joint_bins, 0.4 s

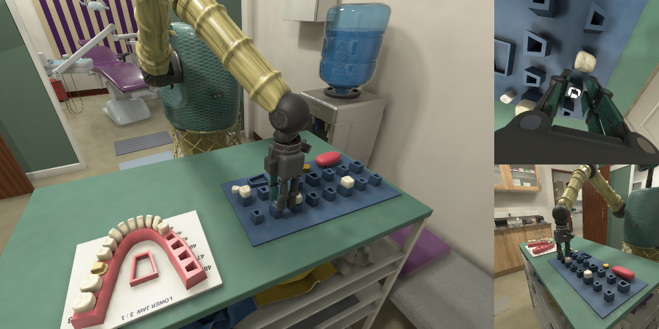R joints 129 3 22 84 -25 -51 122, 848 -61 63, 0 0 -100, 100 -6 0, 29. Torso joints 603. Base. Camera 1250 -351 478, -76 36 -54, 44 90 -2

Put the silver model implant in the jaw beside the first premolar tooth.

128 128 128 128 128 128 128 17 128 128 128 128
